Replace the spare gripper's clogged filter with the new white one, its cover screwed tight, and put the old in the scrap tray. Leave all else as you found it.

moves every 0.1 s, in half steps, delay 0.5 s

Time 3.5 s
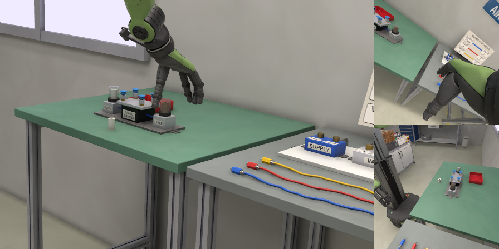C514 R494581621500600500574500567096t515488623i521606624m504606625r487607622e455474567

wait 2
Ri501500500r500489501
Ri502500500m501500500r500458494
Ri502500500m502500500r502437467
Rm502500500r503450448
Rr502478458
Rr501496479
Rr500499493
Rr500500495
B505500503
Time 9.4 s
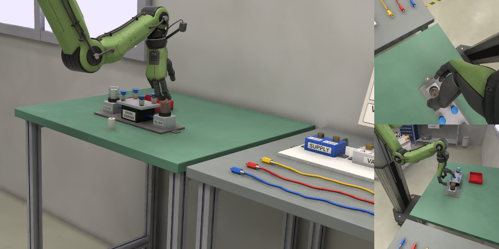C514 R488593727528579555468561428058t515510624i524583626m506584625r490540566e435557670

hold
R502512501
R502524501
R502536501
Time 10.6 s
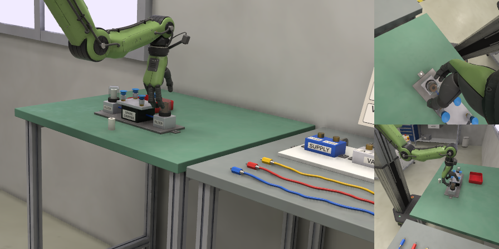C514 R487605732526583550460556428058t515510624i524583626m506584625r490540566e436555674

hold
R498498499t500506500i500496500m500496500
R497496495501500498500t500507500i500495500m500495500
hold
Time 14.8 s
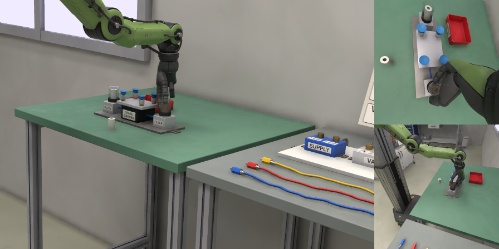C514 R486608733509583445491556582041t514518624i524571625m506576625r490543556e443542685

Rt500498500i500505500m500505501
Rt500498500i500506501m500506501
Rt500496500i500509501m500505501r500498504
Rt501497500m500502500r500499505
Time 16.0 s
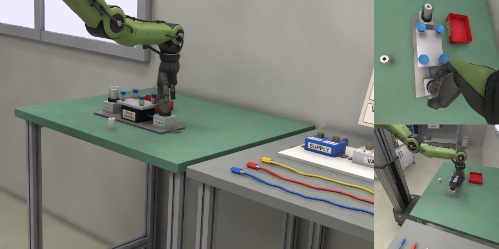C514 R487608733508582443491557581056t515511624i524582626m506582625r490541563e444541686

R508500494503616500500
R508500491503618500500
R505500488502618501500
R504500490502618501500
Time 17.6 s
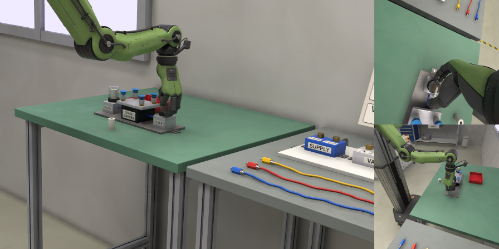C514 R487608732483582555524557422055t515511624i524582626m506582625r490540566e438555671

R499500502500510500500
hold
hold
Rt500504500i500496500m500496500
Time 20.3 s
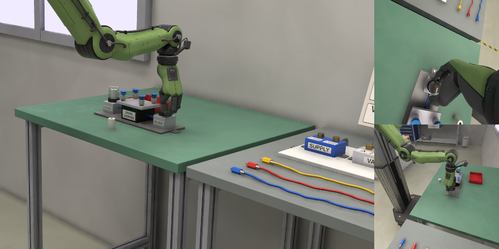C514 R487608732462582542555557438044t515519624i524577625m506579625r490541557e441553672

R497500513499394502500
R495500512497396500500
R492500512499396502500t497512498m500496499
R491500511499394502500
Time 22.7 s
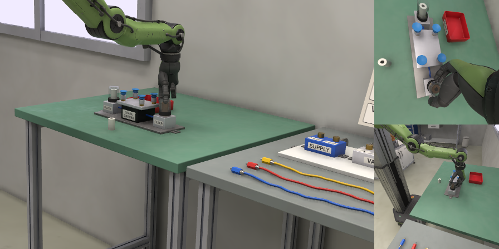C514 R487608733500582443503557582052t514514624i524581625m506582625r490543556e445541686

R506498490503618500500r500499505
R504500490502618501500
R502500489502618501500
R499500489502616501500
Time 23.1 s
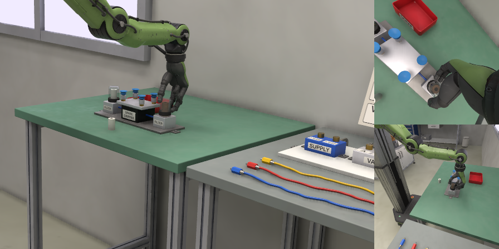C514 R487608733460583460560556557054t515512624i524581625m506582625r490542561e447542682

R496500489502616501500
R494500492502616501500
R492500493502616501500
R491500495500618503500
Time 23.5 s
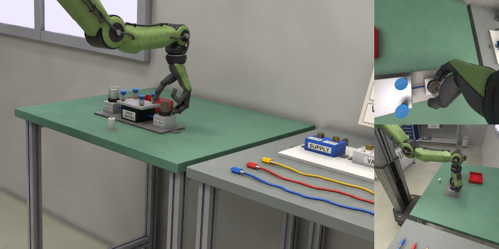C514 R488608733444583505582556492055t515512624i524581625m506582625r490541566e445548676

R490502496500618503500
R490500499500616503500
R490500499500610503500
R493500502500586503500
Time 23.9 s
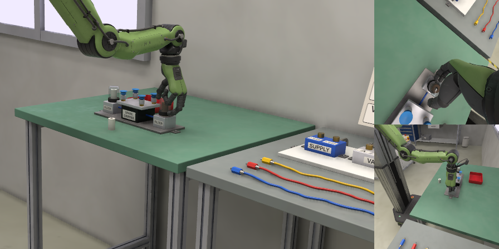C514 R487608732467582547548557433055t515512624i524581625m506582625r490541566e440553672

R496500502499558502500
R497500503500530500500
R499500502
hold
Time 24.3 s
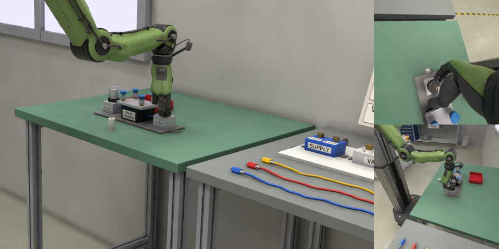C514 R487608732512582556481557420055t515512624i524581625m506582625r490541566e436555672

R500500500500500500500
R500500500
Rt500504500i500496500m500496500
Rt500505500i500495500m500495500
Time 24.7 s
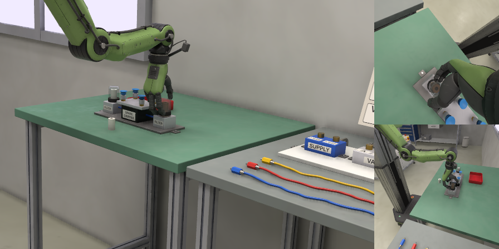C514 R487608732526582551460557428055t515512624i524581625m506582625r490541566e435555674

Rt500505500i500495500m500495500
Rt500504500i500501500m500501500
Rt500504500m500501500
Rt500501500i499499500m500499500
R500500500t500504499i499495500m500496499r500500499
Rt500508499i499493500m500493499r500500497
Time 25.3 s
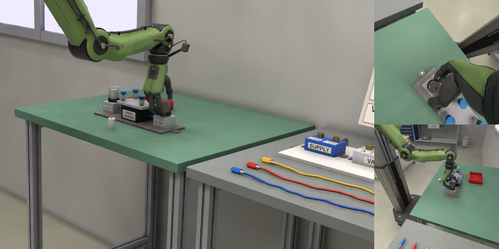C514 R487608732526582551460557428050t515515624i524579625m506580625r490541566e435555673

R500500500500496500500t501510499i500493500m500493499
R503500500500482500500t501510499m500493499r500500497
R504500498501464498500r500500497
R507500498501436498500i499494499
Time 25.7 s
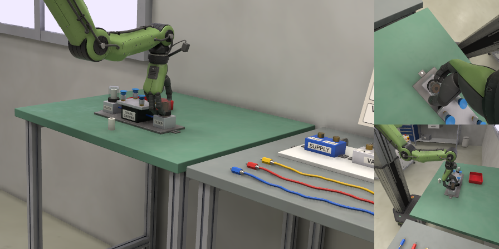C514 R487608732526582551460557428047t515518624i524579625m506580625r490541565e435555674

R508500499501412498500r500500497
R510500501500398497500
R510500504501394496500t500510498r500501497
R509498505500396497500
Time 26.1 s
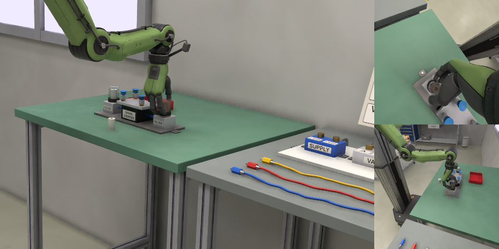C514 R487608732519582554470557424045t515519624i524578626m506579625r490541561e436555673

R508498507500396497500
R508500509500394497500r500501499
R505500510500394497500
R501498511498396499500
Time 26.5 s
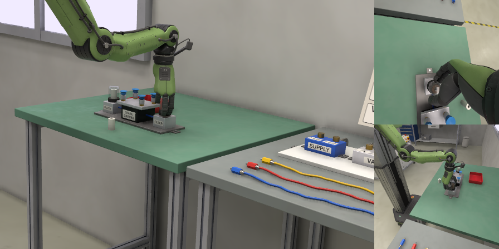C514 R487608732481582554527557422044t515518624i524578625m506579625r490541558e439554672

R499500513498396499500
R498500514498394499500
R495500512497394500500
R492500512497394500500t498511498i500498500r500501499
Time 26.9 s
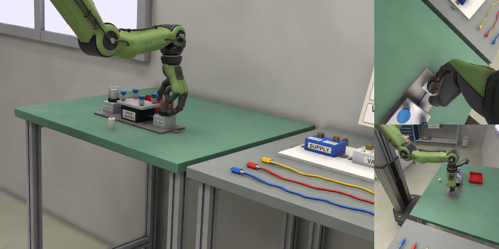C514 R488608732450583525574556463044t515518624i524576625m506577625r490542557e443551674

R492500512497396500500
R489500509497396500500
R488500508497396500500
R488502505496394502500
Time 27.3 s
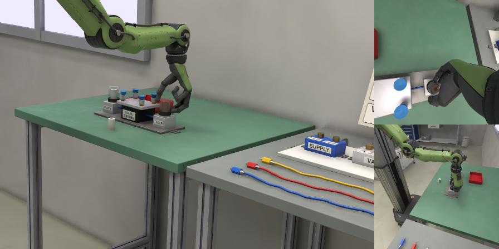C514 R488608732447583482579556525043t517518624i524575625m506577625r490542556e446545679

R489502504496400502500t496510499i500497500
R490502502496422502500
R493502499497448503500
R497502497499472502500
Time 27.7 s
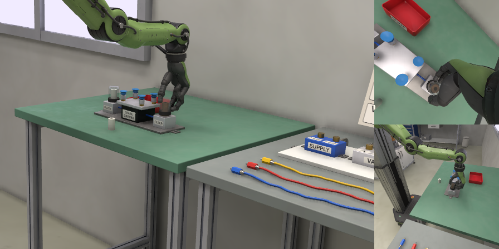C514 R488607733475583450540556572043t517519624i524576625m506577625r490543556e446542683

hold
hold
Rt499508499m500496500
R501502498499502502500t500503500i500499500m500499500
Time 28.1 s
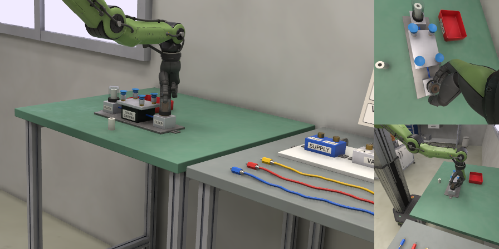C514 R487607733506582443494557582043t515518625i524576625m506577625r490543555e444541686

R503502497499504502500t501499500i500501500m500501500
R503502497499506502500t501498500i500503500m500503500
R504500498499518502500t500497500i500504500m500504500
R505500497499538502500t500497500i500505500m500505500
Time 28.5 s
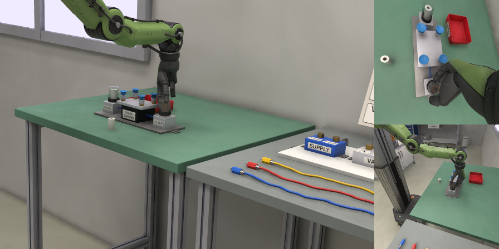C514 R487607733509582444491557582043t514518625i524576625m506577625r490543555e444542685

R508500497500570500500t500496500i500504500m500502500r500498504
R510500495501598498500t501497500r500497506
R510498495503612500500i499501500r500498507
R508498494503616500500r500499506
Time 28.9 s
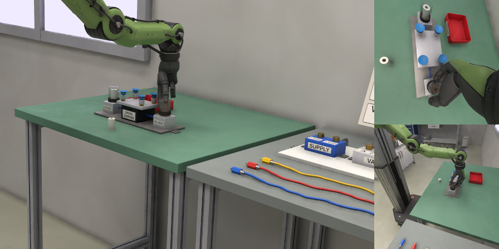C514 R487608733505582443496557582049t514515625i524578625m506580625r490543555e444541686

R507500492503616500500r500500504
R505500491502616501500r500500503
R502500491502618501500
R501500490502618501500
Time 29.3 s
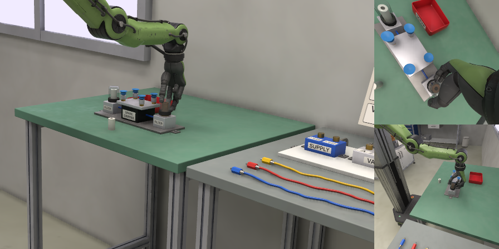C514 R487608733470582452546557568055t515512625i524582625m506582625r490541561e446542683

R499500489502616501500
R498500490502616501500
R495500493502618501500
R492500493502618501500
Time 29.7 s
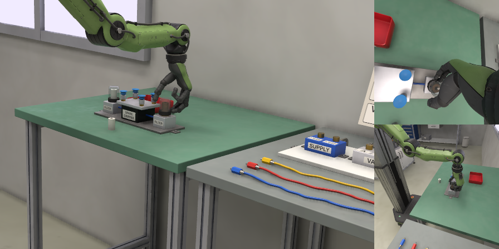C514 R487607733444583493582556510055t515511625i523582625m506582625r490540566e445547678

R491500495502616501500
R490502496500616503500
R493500499500616503500
R492500501500610503500
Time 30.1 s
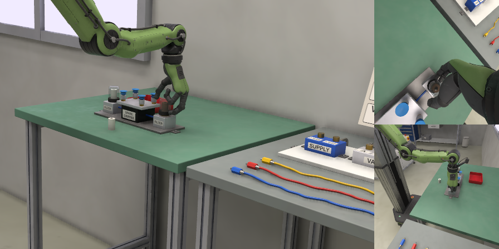C514 R487607732458582538561557445055t515511625i523582625m506582625r490541566e441552673

R493500502500586503500
R495500503499560502500
R499500502499530502500
R500500500500510500500
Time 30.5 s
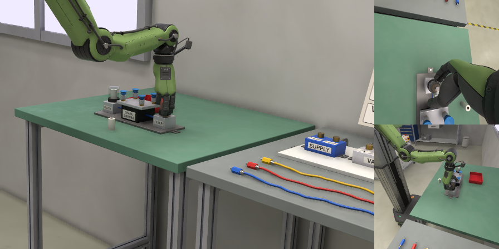C514 R487607732501582558498558418055t515511625i523582625m506582625r490541566e437555672

hold
hold
Rt500503500i500496500m500496500
Rt500504500i500495500m500495500
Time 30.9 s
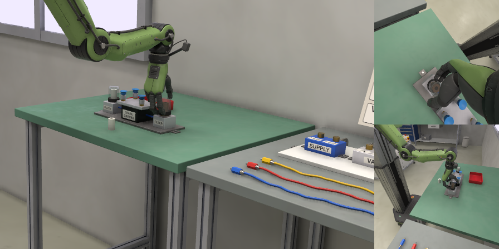C514 R487608732525582551461557428055t515511625i523582625m506582625r490541566e435555673

Ri500495500m500499500
Rt500504500i500501500m500501500
R500498503500500500500t500504500
Rt500504500
Rt500505500
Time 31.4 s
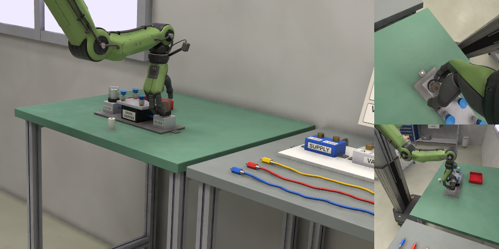C514 R487608732526582551460557428051t515513625i524580625m506580625r490541566e435555674

Rt500505500
Rt500501500
Rt500503499i500497500m500497500r500500499
R500502500500498500500r500500497
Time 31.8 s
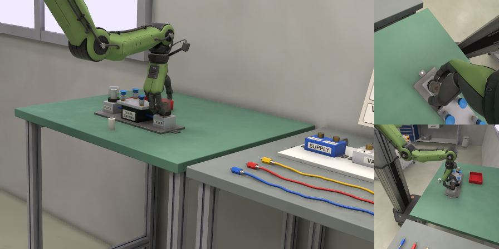C514 R487607732526582551460557428048t515518625i524581625m506581625r490541566e435555674

R501500498500484500500t500504499
R503500500500466500500r500500497
R506500500501442498500r500501497
R508500499501420498500
R507500501501408498500
R509500502500406497500
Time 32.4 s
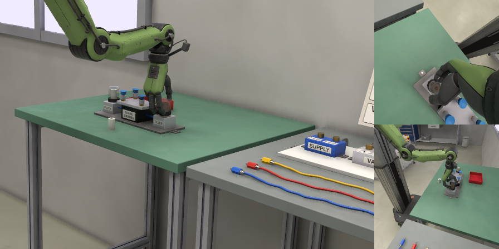C514 R487607732524582552463557426045t515520624i524581626m506581626r490541564e436555674

R507500504500406497500
R506500505500406497500
R506500505500404497500
R505500507500404497500
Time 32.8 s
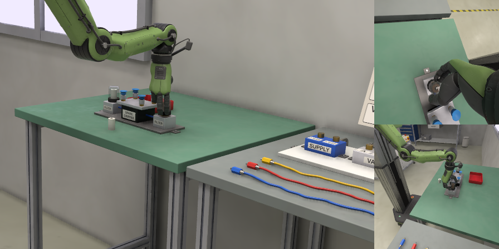C514 R487607732494582557506557418045t516520624i524581626m506581626r490542561e438554672

R503500508500406497500
R501500508498412499500
R499500507498430499500i500498500m500498499
R499500504500452500500i500497500
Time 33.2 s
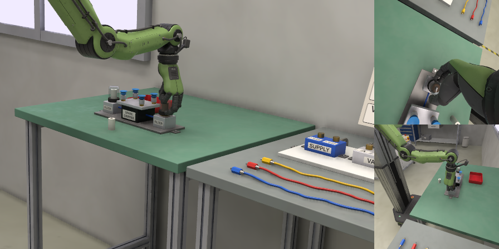C514 R487607732460582540558557441045t515520624i524580626m506580626r490542561e441552673

R499500502500476500500
Rt500502500
R497500500
Rm501498500
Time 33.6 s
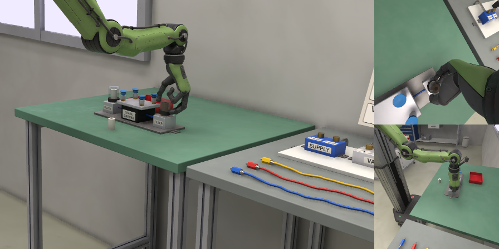C514 R488607732445583509582556486042t515522624i524580626m506579625r490542561e444549676

hold
hold
R497500500500500500500t500501500i500499500m500499500
Rt500501500i499500500m499500500
Rt500498500i500502500m500502500
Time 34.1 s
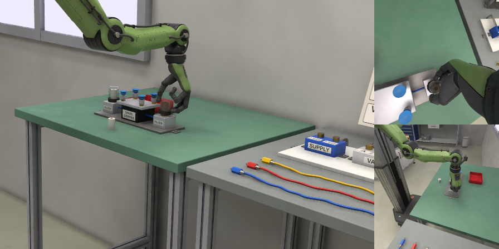C514 R488607732444583503583556495041t515523624i524579626m506579625r490542561e445548676

R499500502501500498500t500497500i500503500m500503500
R499500502504502495500t500495500i500504500m500504500
R498498499509504492500t500492500i500504500m500504500r500500501
R497498497519506482500t500492500i500501500m500501500r500499503
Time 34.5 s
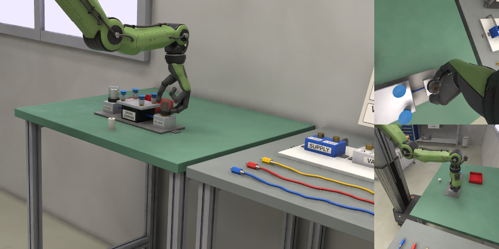C514 R487607732444583503583556494041t515522624i524579626m506579625r490542561e444548676

R497496495529508472500i500499500m500499500r500499504
R494498492539508467500r500499504
R492498491544508464500
R491500492547510464500
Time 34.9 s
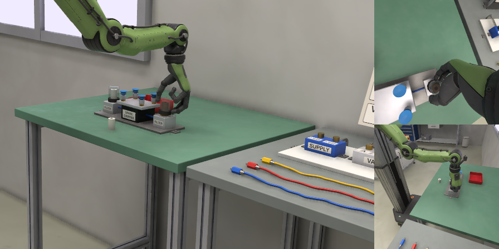C514 R487607732446584506584554495049t515519624i524583626m506582625r490542561e443551674

R492502493550510467500
R495502493549510471500
R495502493546510474500
R497504495545508478500
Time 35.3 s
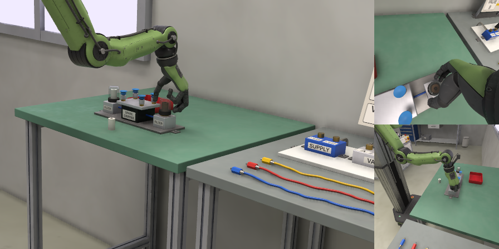C514 R487607732465589528593536501055t515512624i524583626m506582625r490540565e431563659

R497504495543508481500
R498504496535506488500
R500502497523504491500
R501500498512502495500
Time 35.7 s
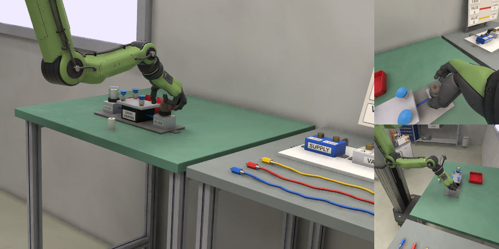C514 R487607732488579560599513503055t515512624i524583626m506582625r490540566e419569643

hold
hold
Rt500504500i500496500m500496500
Rt500505500i500495500m500495500
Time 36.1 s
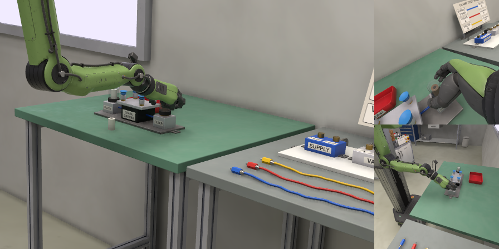C514 R487607731500560580600501500055t515512624i524583626m506582625r490540566e414570637

Rt500505500i500495500
Rt500504500i500495500m500495500
Rt500504500i500494500m500495500
Ri500494500
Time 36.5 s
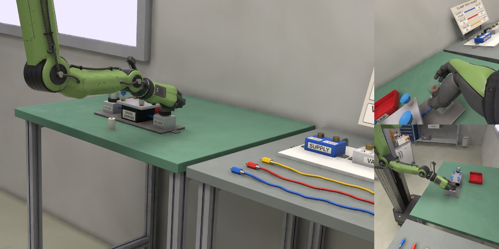C514 R487607731501557582600500499055t515512624i524583626m506582625r490540566e414570637

Rt500504500i500494500m500496500
Rt500504500i500494500m500496500
Rt500504500i500494500m500496500
Rt500504500i500498499m500496500
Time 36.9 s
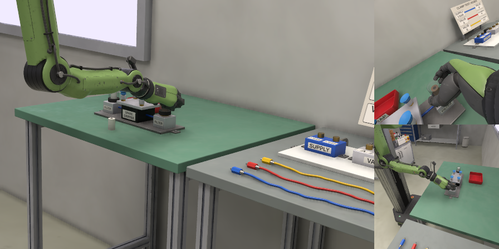C514 R487607731501557582600500499041t515518624i524575626m506575625r490540566e414570637

Rt500499500m500495500
Rt500503499i499496499m500499500
Rt500508498i499493499m500498499r500500499
Rt501512498i499493499m500497498r500500497
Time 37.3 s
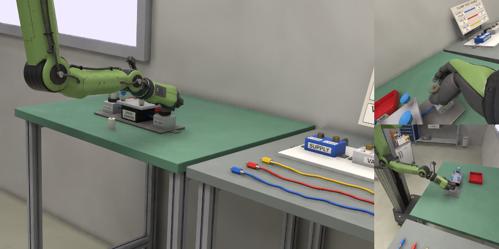C514 R487607731501557582600500499032t515522624i524569626m506570625r490540566e414570637

hold
R499492502r500500497
R499484502m500496499r500500497
R500470500i499493499
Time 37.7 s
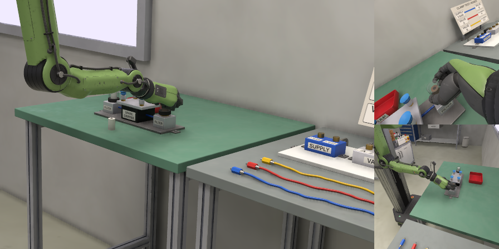C514 R487607731501557582600500499032t515521624i524568625m506569626r490540566e414570637

R500460500r500500497
R500454500t501511498
R500456500i499493498r500501497
R500464500
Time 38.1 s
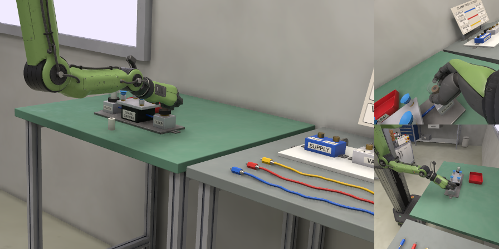C514 R487605731501557582600500499030t515523624i524567626m506569625r490540562e414570636

R499476502t502512498r500501498
R499488502
hold
Rr500502499
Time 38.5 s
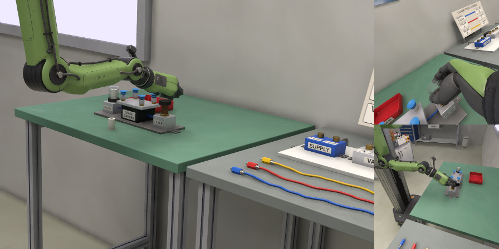C514 R487596731501557582600500499030t515523624i524567626m506569625r490541558e414570635

hold
R498500499
R490500484
R478502465
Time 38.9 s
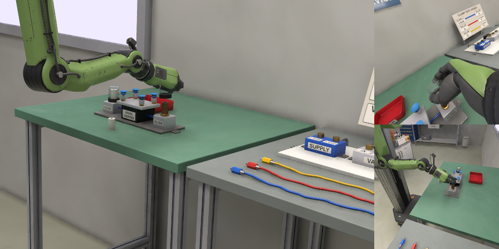C514 R487593731501557582600499499030t515523624i524567626m506569625r490543556e414570635

R459504438
R447510417
R449530419500498500500
R459552435
R475572465
R489582488500500500500
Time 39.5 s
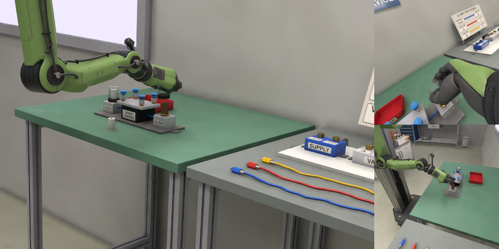C514 R484594726501557582600500499030t515523624i524567626m506569625r490543556e410570627

R497572497500500500500
R500556500
R500540500
R500530500
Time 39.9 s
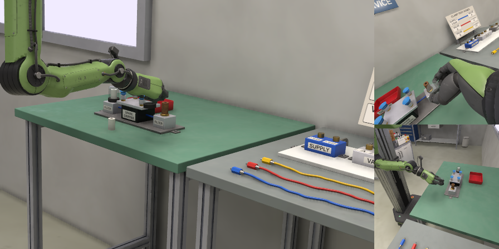C514 R474601710500557582600500500030t515523624i524567626m506569625r490543556e403568614

R500520500
R500512500
R500506500
hold
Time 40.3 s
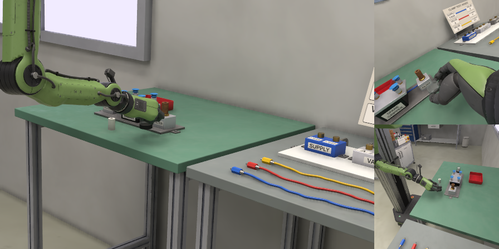C514 R473616710500557582600500501030t515523624i524567626m506569625r490543556e403568617

hold
Rt501509498i499494499m500497499
Rt500503500i500498500m500499500
R500500500t500499500i500501500m500501500
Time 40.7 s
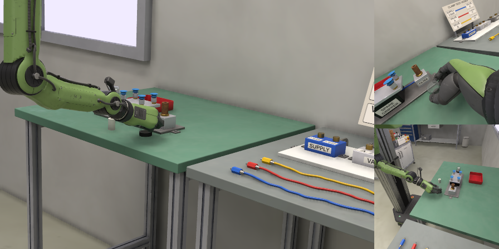C514 R473619710500557582600500501030t515523624i524568626m506569625r490543556e403569618

Rt500498500i500502500m500502500
Rt500497500i500503500m500503500
Rt500496500i500504500m500504500
Rt500495500i500508499m500506500r500498504
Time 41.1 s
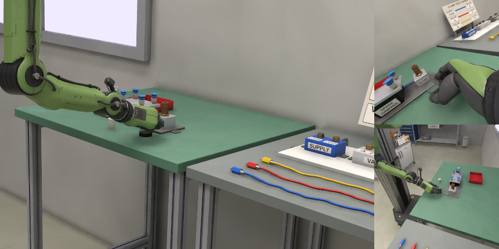C514 R473619710500557582600500500030t516523624i524568626m506569625r490543556e403569618

Ri500506499r500497506
Rm500503500r500498507
Rr500499506
hold
